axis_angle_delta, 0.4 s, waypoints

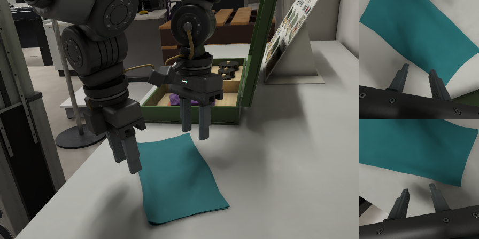R 398 -93 67, 3 7 -100, 92 -39 0, 42. L 461 56 68, -3 -7 -100, -92 39 0, 43. Base. Camera 730 -460 356, -46 79 -41, 88 47 -9

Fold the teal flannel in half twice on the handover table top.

right position: -0.5 4.2 -1.3; rotation: 0.03 -0.02 -1.00 25.6; gripper: 4.5
left position: 3.1 -1.9 -1.3; rotation: -0.03 0.02 -1.00 25.6; gripper: 4.5
